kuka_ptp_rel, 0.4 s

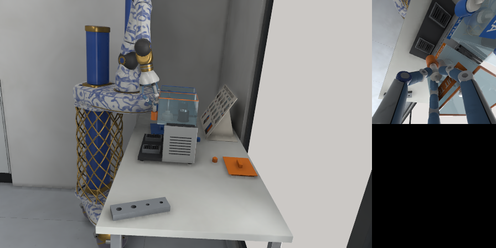R joints 4 12 -40 132 32 42 -98, 349 -179 996, 18 14 -97, 85 48 23, 18, tips 0 -13 146, 16 10 147, -17 10 147. Torso joints 582. Base. Camera 1074 -1298 1349, -41 85 -32, 88 46 9

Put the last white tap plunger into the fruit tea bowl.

PTP_REL {A1 0.38, A2 0.72, A3 0.40, A4 0.17, A5 1.02, A6 -0.52, A7 -0.95}
GRIP(3.8)
SET_thumb({thumb_x 0.0, thumb_y -1.2, thumb_z 0.3})
SET_index({index_x -0.1, index_y -0.8, index_z -1.0})
